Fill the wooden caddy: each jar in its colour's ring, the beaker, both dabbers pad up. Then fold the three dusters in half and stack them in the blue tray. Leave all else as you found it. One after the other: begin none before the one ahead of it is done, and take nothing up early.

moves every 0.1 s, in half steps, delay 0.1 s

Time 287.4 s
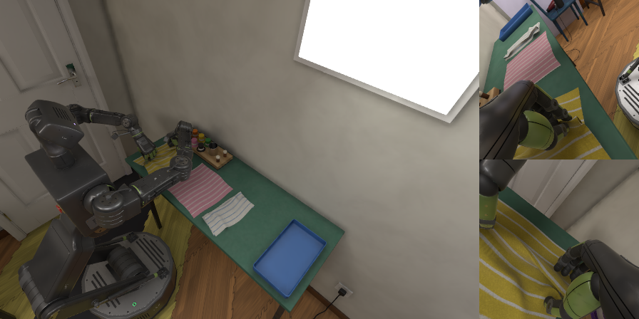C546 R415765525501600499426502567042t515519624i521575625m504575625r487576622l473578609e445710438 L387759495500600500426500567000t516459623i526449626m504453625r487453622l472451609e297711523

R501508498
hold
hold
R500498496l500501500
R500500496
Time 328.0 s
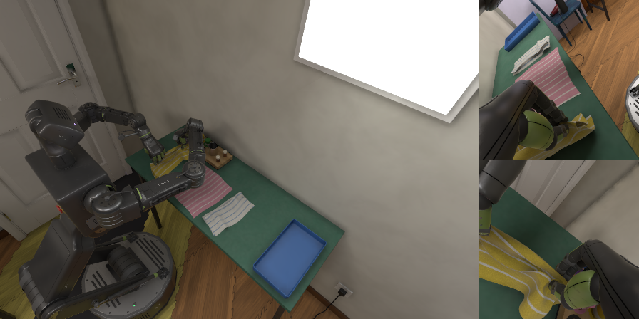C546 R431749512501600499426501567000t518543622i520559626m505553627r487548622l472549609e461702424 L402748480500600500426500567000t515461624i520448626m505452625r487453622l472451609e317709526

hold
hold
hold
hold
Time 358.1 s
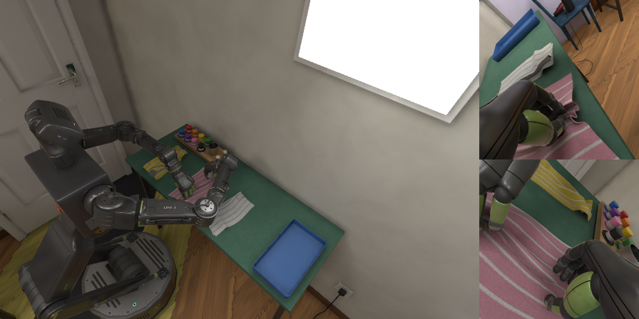C546 R473768473500600500425500566031t515522624i521571625m504564625r488561622l472565609e475713388 L442767445501600499425502566000t519448619i522437627m504448624r488450621l472447609e364720507

Rm500495500r500494500l500495500
Rt500501500m500499500r500499500l500499500
R500506496t501514497i499493498m500496498r500503500 L497498501
R500504496t502526493i499486496m500493497l500501500 L497496501
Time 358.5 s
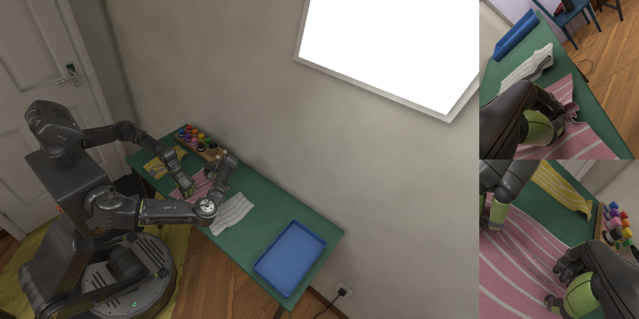C546 R473768473500600500424500566028t515524624i521571625m504563625r488559622l472563609e475713388 L442767445501600499425502566000t519448619i522437627m504448624r488450621l472447609e364720507

R500500496t502528492i499484496m500492497 L497494501
R499496497t501517494m500494498r500499500l500498500 L497492501
R496492498t501507498i500494499m500496500r500497500l500496500 L498492499t498493497
R496492498i500493499m500496500r500496500l500495500 L496490498
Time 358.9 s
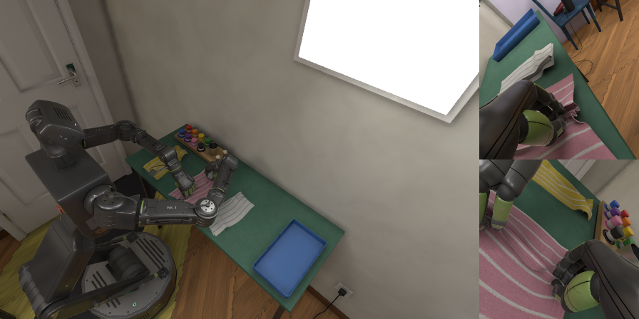C546 R473768473501600499425501566000t517545619i521560623m504556623r488560622l472561609e475713388 L442766445501600499425501566000t519449619i522437627m504448624r488450621l472447609e364719508

R498490499m501496500r500496500 L496490498
R498488499t500507498i500492498m501495499r500496499l500496500 L498490499l500501500
R498488499r500496499 L498490499m500503499
R497488501t500508498i500492498m500495499l500497500 L498488499
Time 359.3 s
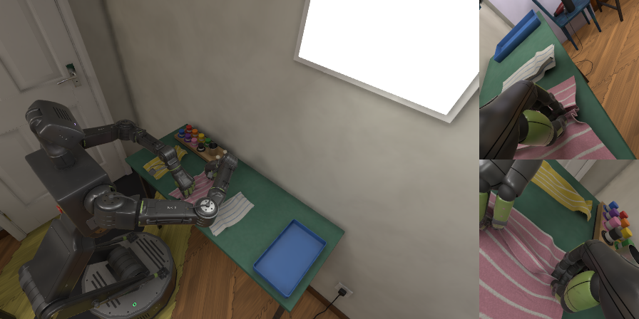C546 R473766473501600499425501566000t517544620i521558624m505554624r488554621l472556609e475712388 L442765445501600499425501566000t519449620i522437627m504448624r488450621l472448609e364719508

R497486501t500509497i499491497m500494498r500498500 L498488499
R497486501m500494498r500498500l500498500 L498486499m501504498
R498486499t500510496i499490497m500494498r500498500l500498500 L496486500
R496484498 L496484500
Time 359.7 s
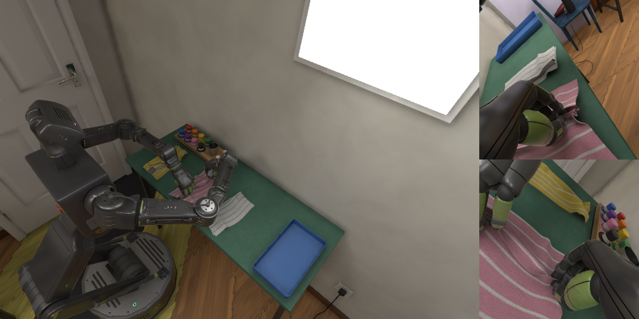C546 R473764473501600499425501566000t516544621i520558625m504552624r488552621l472554609e475711388 L442762445501600499425501566000t519449620i522437627m504449624r488450621l472448609e364717508

R496482498t501510496r500499500 L497486501
R497484501t501511496m500494498r500498500l501498500 L498486499
R497484501i500490496 L498486499
R497484501t501512496 L498484499
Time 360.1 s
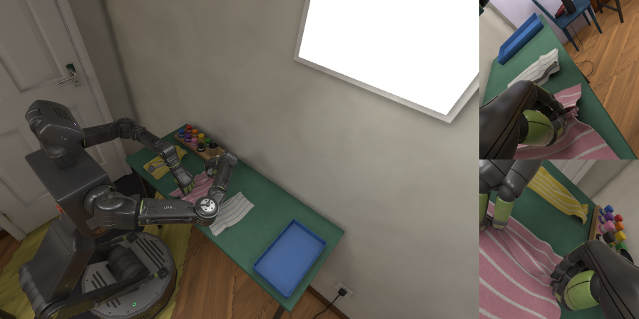C546 R473761473501600499425501566000t516543621i521557625m503551625r488550621l473552609e475710387 L442760445501600499425501566000t519449620i522437627m504449624r488450621l472448609e364716508

R498484499i500489496m501494497r500499500l500499500 L498486499
R498488499i499489496 L498488499
Rt501513495r500499500l500499500
Ri499488496
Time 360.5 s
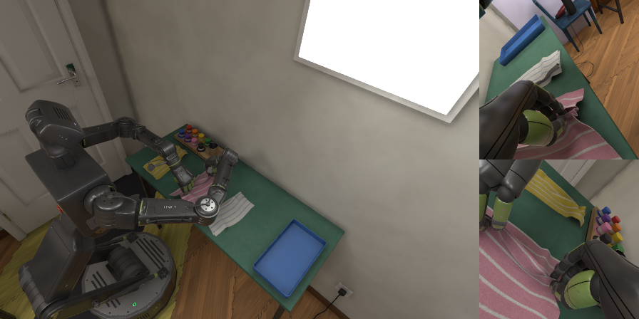C546 R474759473501600499425501566000t517544622i521558625m504550625r488549621l472551609e476709387 L443758445501600499425501566000t519449620i522437627m504449624r488450621l472448609e365715508

hold
Rm501493497r500499500l500499500
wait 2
Rt501514494i499488495r500499500
R496494500 L496496500
R497488501 L498490499
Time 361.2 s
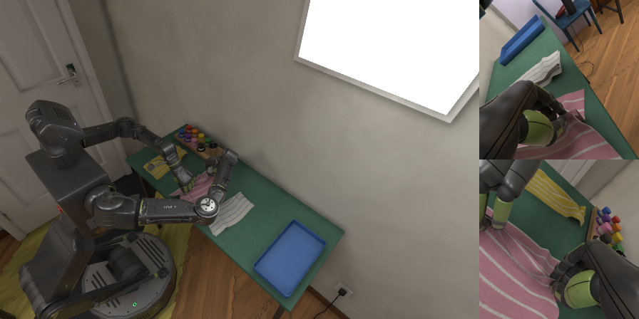C546 R473759473501600499425501566000t517543622i522557625m504550625r488547621l472550609e476709387 L442758445501600499425501566000t519449620i522437627m504449624r488450621l472448609e365715509

R498484499 L498484499
R498482499 L498482499
R497478501 L498480499
R497476501 L499476497
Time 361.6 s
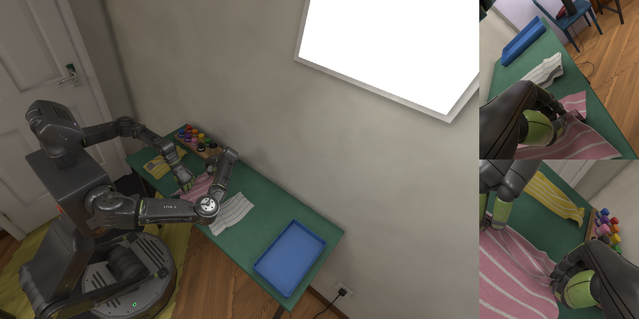C546 R474756473501600499425501566000t517543622i522557625m504550625r488547621l472550609e476708387 L443755445501600499425501566000t519449620i522437627m504449624r488450621l472448609e365713509

R497474501 L501474498
R497474501 L501474498
R499476502 L501476498
R499476502 L501478498
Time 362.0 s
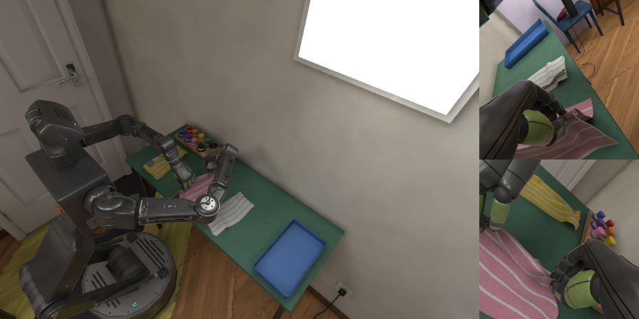C546 R474751473501600499425501566000t517543622i522557625m504550625r488547621l472550609e476706388 L443750445501600499425501566000t519449620i522437627m504449624r488450621l472448609e367711508

R499474502 L501476498
R499474502e501484503 L503476497
R500476500 L503476497
R502476501 L504478495
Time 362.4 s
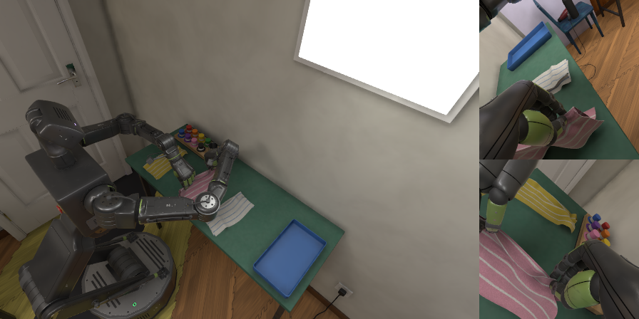C546 R474746474501600499425501566000t517543622i522557625m504550625r488547621l472550609e476703388 L444745444501600499425501566000t519449620i522437627m504449624r488450621l472448609e368708508

R499476502 L504476495
R499474502 L503476497
R500474500 L503476497
R499476502 L503478497
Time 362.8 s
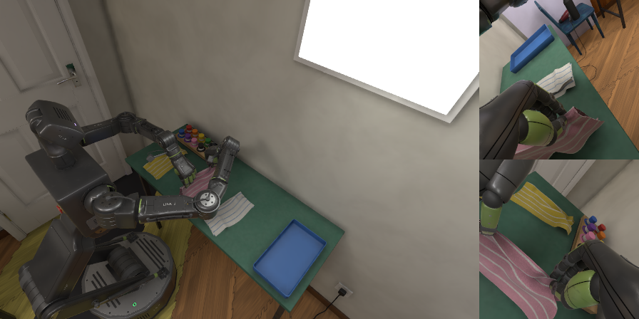C546 R475741474501600499425501566000t517543622i522557625m504550625r488547621l472550609e477701389 L446740444501600499425501566000t519449620i522437627m504449624r488450621l472448609e370706507

R499476502 L502478496
R499476502 L501478498e504480500
R499478502 L501478498e505484498
R499482502 L501480498e506490496
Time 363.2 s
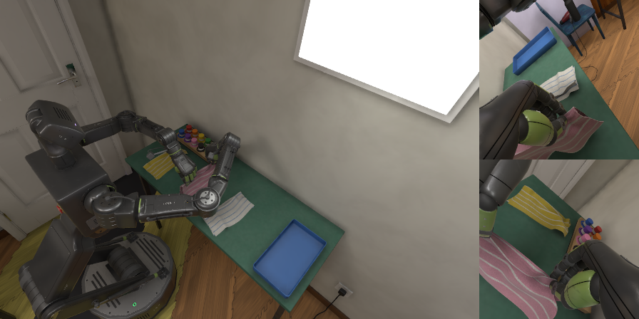C546 R475736474501600499425501566000t517543622i522557625m504550625r488547621l472550609e477699390 L447736443501600499425501566000t519449620i522437627m504449624r488450621l472448609e371702507

R499482502 L501484498
R499484502 L501486498
R497488501 L498488499
hold
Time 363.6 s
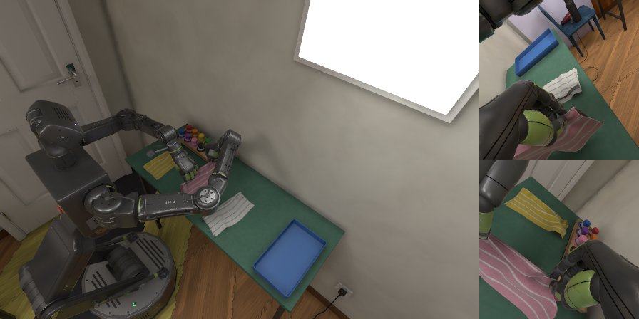C546 R476733475501600499425501566000t517543622i522557625m504550625r488547621l472550609e476698391 L448733443501600499425501566000t519449620i522437627m504449624r488450621l472448609e372701506

hold
L498498499
hold
hold
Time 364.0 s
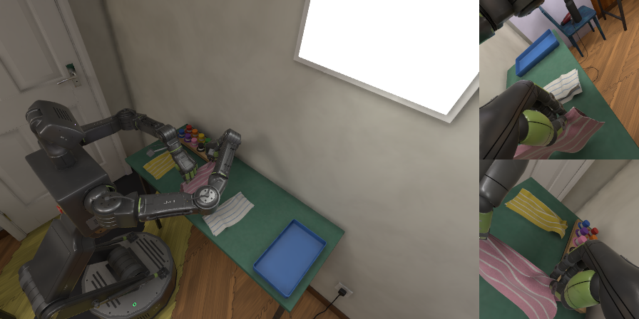C546 R475733475501600499425501566000t517543622i522557625m504550625r488547621l472550609e476698391 L448733443501600499425501566000t519449620i522437627m504449624r488450621l472448609e372701506

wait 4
R500494500 L498494499
R502490501 L500490500
R502486501 L502486501
R502484501 L502486501
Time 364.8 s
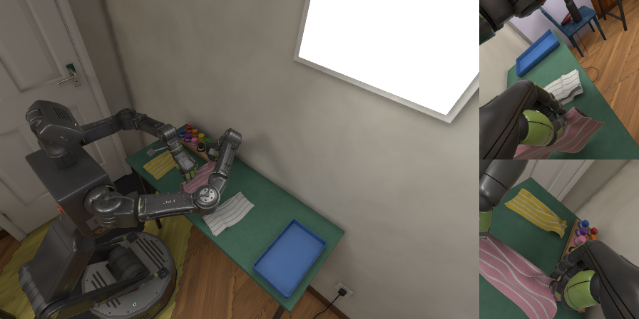C546 R476732475501600499425501566000t517543622i522557625m504550625r488547621l472550609e476697391 L448731443501600499425501566000t519449620i522437627m504449624r488450621l472448609e372700506

R502484501 L502486501
R502486501 L502488501
R502488501 L500488500
R499490502 L500490500
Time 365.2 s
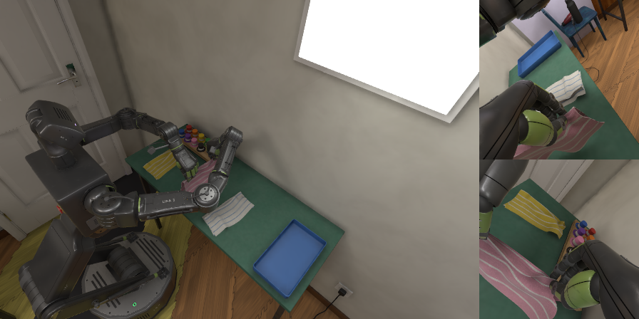C546 R477729475501600499425501566000t517543622i522557625m504550625r488547621l472550609e476696392 L449729443501600499425501566000t519449620i522437627m504449624r488450621l472448609e373699505

hold
R498496499
hold
hold
hold
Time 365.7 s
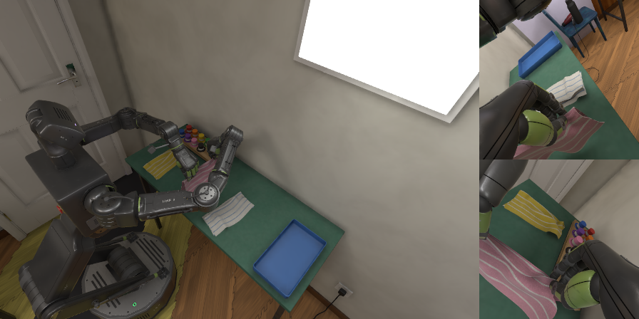C546 R477729475501600499425501566000t517543622i522557625m504550625r488547621l472550609e476696393 L449728443501600499425501566000t519449620i522437627m504449624r488450621l472448609e373698505

hold
hold
B500497500
B500490500
B500483500
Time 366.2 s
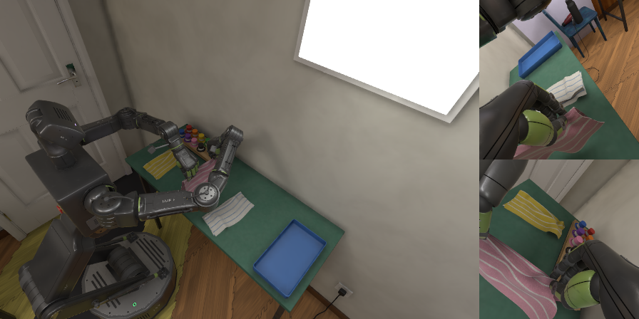C546 R478729475501600499425501566000t517543622i522557625m504550625r488547621l472550609e478696391 L450728443501600499425502566000t519449620i522437627m504449624r488450621l472448609e375698504

R502498494502500501500 L502498494 B501477500
B501471501
B501464501
B500459500
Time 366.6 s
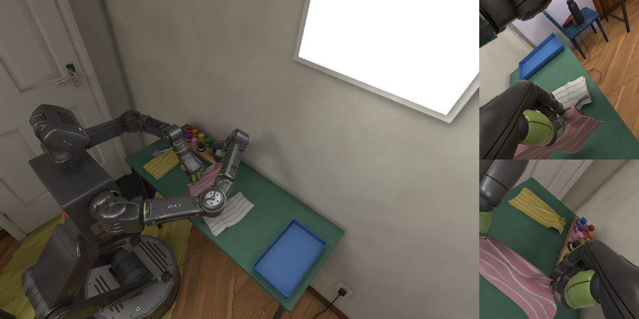C546 R486729468501600500425501566000t517543622i522557625m504550625r488547621l472550609e487696383 L458728436501600499424501565000t519449620i522437627m504449624r488450621l472448609e384698496

B501454500
R499498497 B501450501
B501446501
B501443500
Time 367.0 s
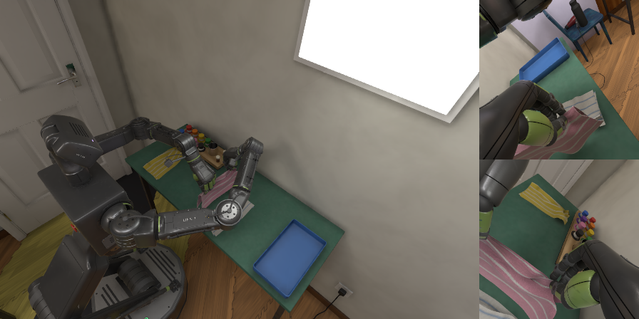C546 R502729454501600500424501566000t517543622i522557625m504550625r488547621l472550609e503696369 L474728422501600499424501565000t519449620i522437627m504449624r488450621l472448609e400698481

B501440500
B501439501
L496498498 B501438501
B501437501
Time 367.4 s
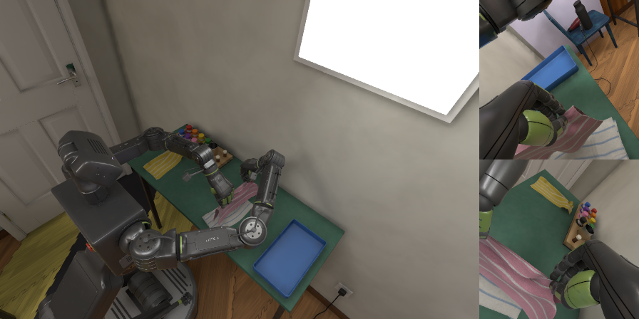C546 R522729437501600500424501565000t517543622i522557625m504550625r488547621l472550609e523696352 L494728405501600499424501565000t519449620i522437627m504449624r488450621l472448609e420698464

B501438501
B501439501
B501441500
B500444500
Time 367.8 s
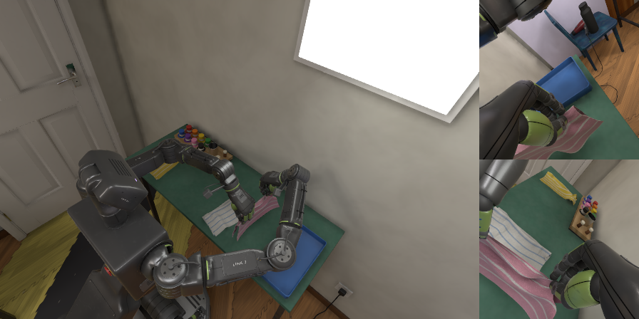C546 R542729420501600500424501565000t517543622i522557625m504550625r488547621l472550609e544696335 L514728387501600499424501565000t519449620i522437627m504449624r488450621l472448609e440698447

B500448501
B501452501
B501456500
B501461500
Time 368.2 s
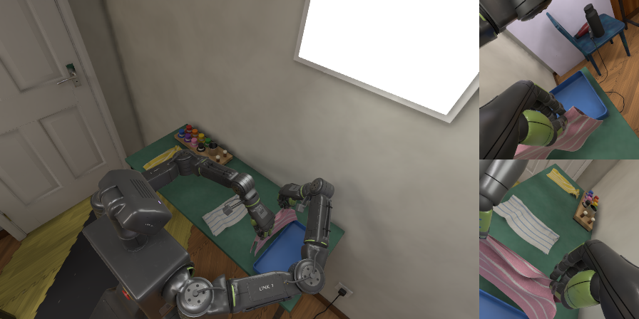C546 R560729403501600500424501565000t517543622i522557625m504550625r488547621l472550609e560696321 L533728371501600499424501565000t519449620i522437627m504449624r488450621l472448609e456698433

B501467501
B501473501
B500480500
B500487500
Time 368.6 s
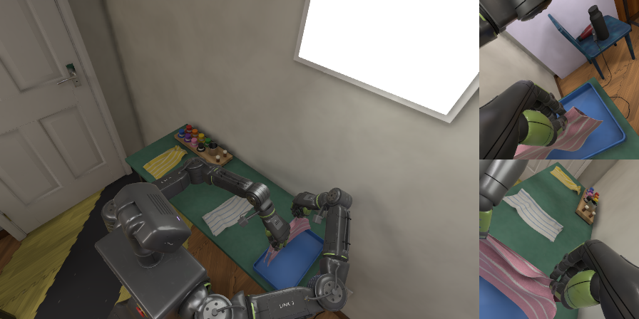C546 R569729396501600500424501565000t517543622i522557625m504550625r488547621l472550609e569696313 L542728364501600500424501565000t519449620i522437627m504449624r488450621l472448609e465698425

B500493500
hold
hold
hold
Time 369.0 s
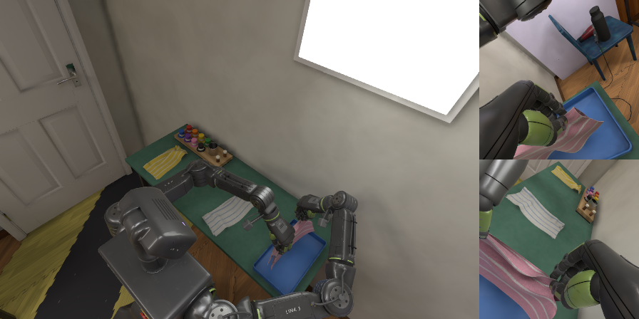C546 R571729395501600500424501565000t517543622i522557625m504550625r488547621l472550609e571696312 L543728362501600499424501565000t519449620i522437627m504449624r488450621l472448609e466698424

hold
R499498497
hold
hold
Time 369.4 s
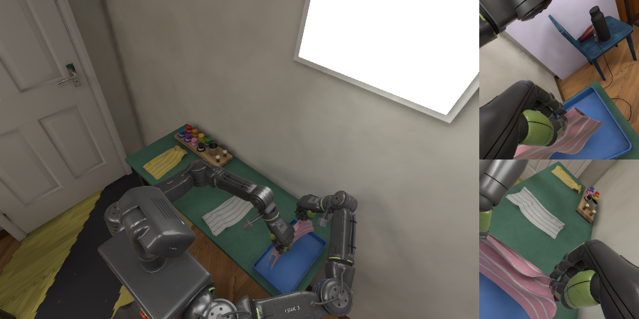C546 R571729395501600500424501565000t517543622i522557625m504550625r488547621l472550609e571696312 L543728362501600499424501565000t519449620i522437627m504449624r488450621l472448609e467698423

hold
hold
hold
hold
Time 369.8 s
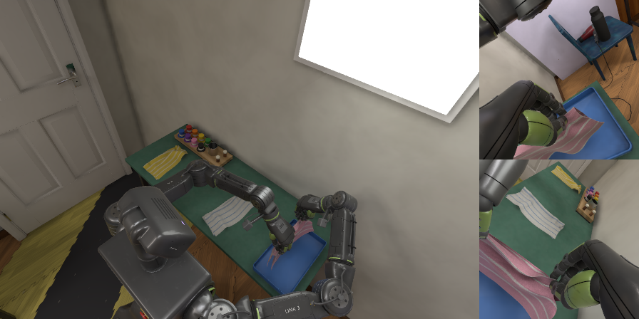C546 R571729395501600500424501565000t517543622i522557625m504550625r488547621l472550609e571696312 L543728362501600499424501565000t519449620i522437627m504449624r488450621l472448609e466698423

hold
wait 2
R502498496 L502498496
R508498490 L506498492
R513498486 L510498487
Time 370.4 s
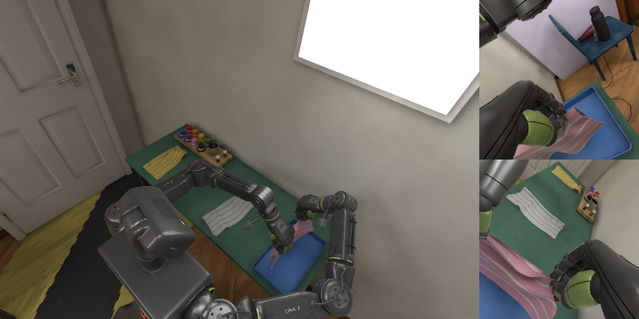C546 R571729394501600500424501565000t517543622i522557625m504550625r488547621l472550609e571696311 L544728362501600499424501565000t519449620i522437627m504449624r488450621l472448609e467698422

R513496484 L513498484e514484487
R515496485 L516498483e518478484
R518498484 L517498481500500500500e516480483
R519498482 L517498481500502500500e519482480
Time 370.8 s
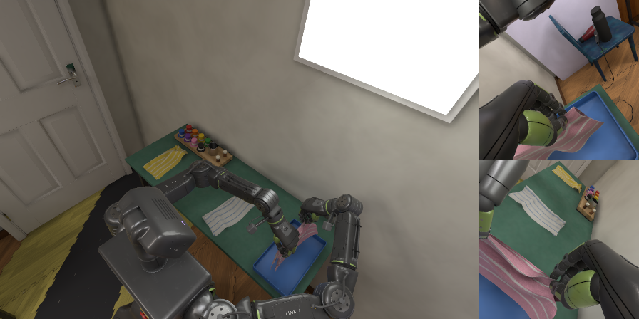C546 R575729391501600500424501565000t517543622i522557625m504550625r488547621l472550609e571696309 L548729358501600500424501565000t519449620i522437627m504449624r488450621l472448609e471695419

R519498480500502500500 L517498481e521482476
R519500480e502502494 L517500481e518486477
R519496482e501498492 L517498481500500500500e518484477
R517500481 L517502481e519488475
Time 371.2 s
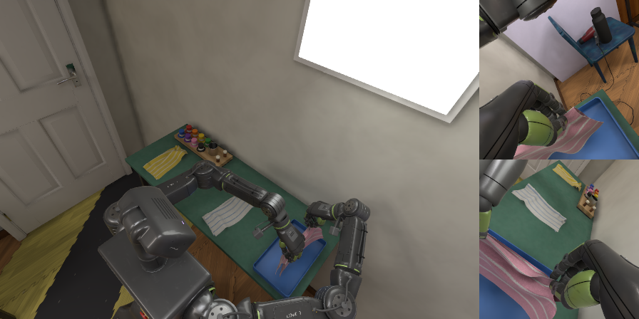C546 R580729387500600500425500566000t517543622i522557625m504550625r488547621l472550609e572696307 L552729354500600500425501566000t519449620i522437627m504449624r488450621l472448609e474691415

R519502482 L517506481e516492477
R519506482 L516506483500500500500e514490478
R517508481500500500500 L516508483e517496475
R518506484 L516506483e517498475
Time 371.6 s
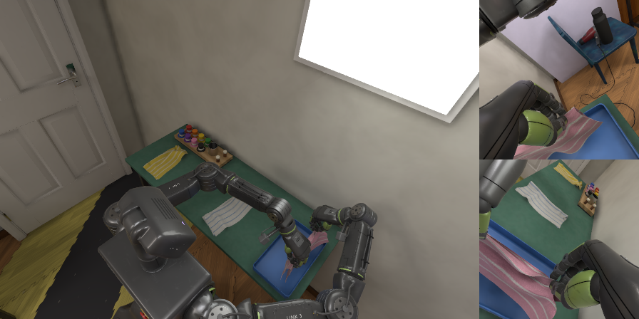C546 R585731382500600500425500566000t517543622i522557625m504550625r488547621l472550609e572696304 L556731350500600500425500566000t519449620i522437627m504449624r488450621l472448609e478689410

R518508484 L516508483
R516514483 L513514484
R513512484 L513516486
R509518489 L508520490
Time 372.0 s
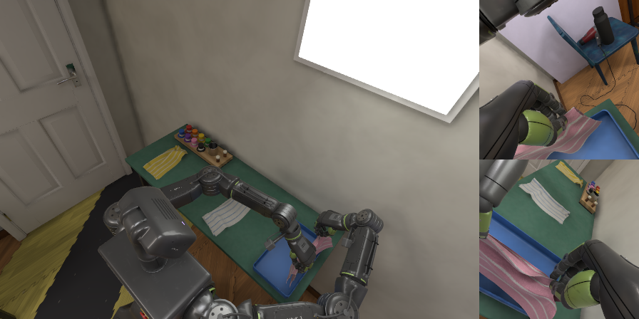C546 R589733379500600500425500566000t517543622i522557625m504550625r488547621l472550609e572698303 L560733347500600500425500566000t519449620i522437627m504449624r488450621l472448609e481690405

R508522492 L505522493
R504524495 L502524494
R502526496 L500526496
R498526499 L496526500
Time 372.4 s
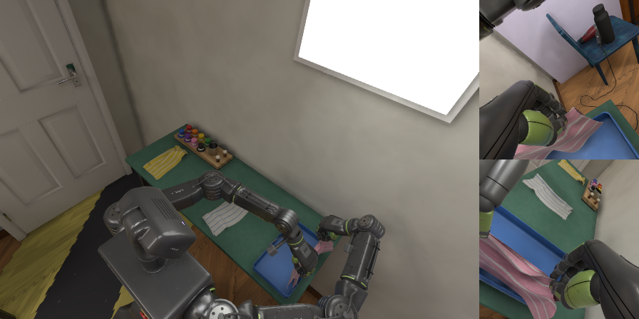C546 R591739377500600500425500566000t517543622i522557625m504550625r488547621l472550609e572700302 L562739345500600500425500566000t519449620i522437627m504449624r488450621l472448609e482694404

R495524502 L492524503
R489522506 L488520508
R485520511 L485520511
R481516514 L481516514
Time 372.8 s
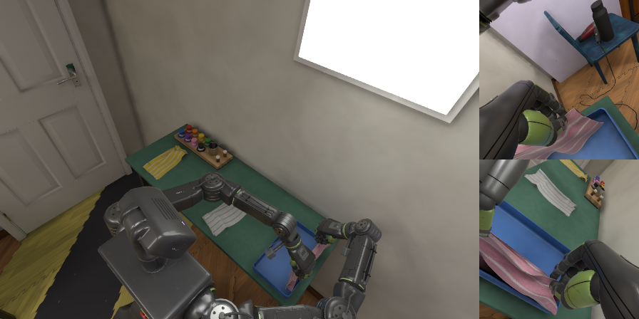C546 R590745378500600500425500566000t517543622i522557625m504550625r488547621l472550609e572703302 L561744346500600500425500566000t519449620i522437627m504449624r488450621l472448609e480697406

R480514516 L479514513
R480510516 L479510513
R481508514 L482508512
R485506511 L485506511
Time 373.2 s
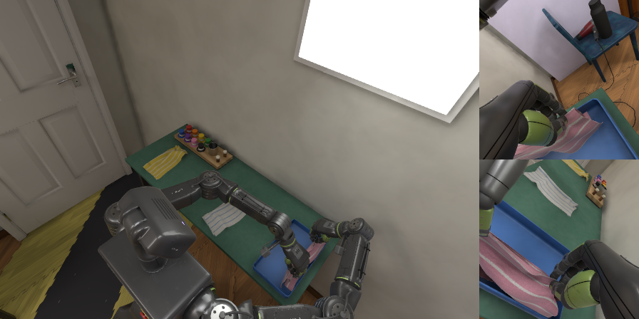C546 R586748381500600500424500566000t517543622i522557625m504550625r488547621l472550609e571705303 L557748350500600500425500566000t519449620i522437627m504449624r488450621l472448609e477698410

R488506508 L488506508
R491502505 L491502505
hold
hold
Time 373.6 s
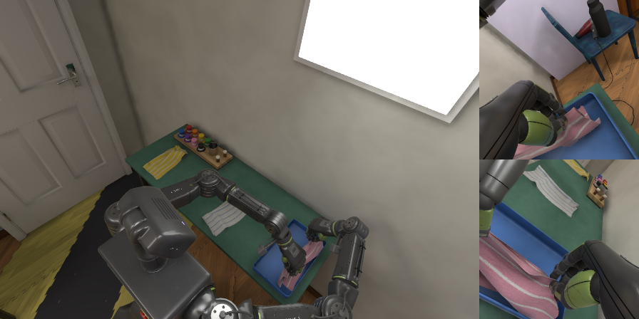C546 R584749383500600500425500566000t517543622i522557625m504550625r488547621l472550609e571705304 L556749351500600500425500566000t519449620i522437627m504449624r488450621l472448609e476699412

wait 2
R495500502 L493500501
R491504507 L489504506
R485508511 L485508509
R484508513 L485510511
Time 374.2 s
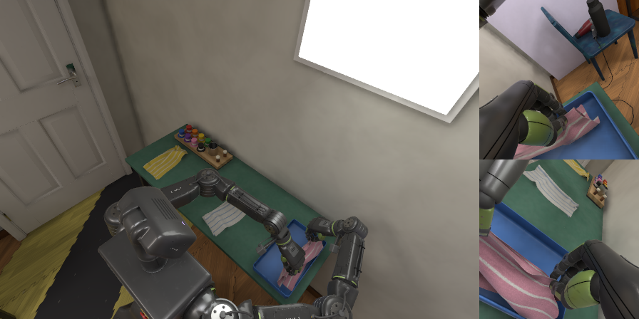C546 R583750384500600500425500566000t517543622i522557625m504550625r488547621l472550609e571706304 L554750352500600500425500566000t519449620i522437627m504449624r488450621l472448609e475700413

R484510513e499502508 L482512512
R482512512e500500506 L481512514
R481510514 L479512513
R483510515 L481512514
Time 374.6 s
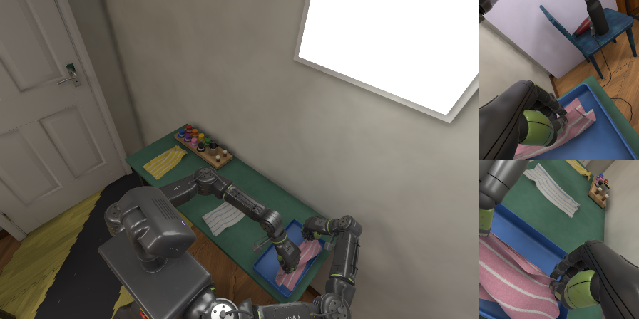C546 R580753387500600500425500566000t517543622i522557625m504550625r488547621l472550609e571707305 L551753355500600500425500566000t519449620i522437627m504449624r488450621l472448609e472702417

R483514515 L482512512
R484516513 L482514512
R485516511 L483516510
R485514511 L485516511
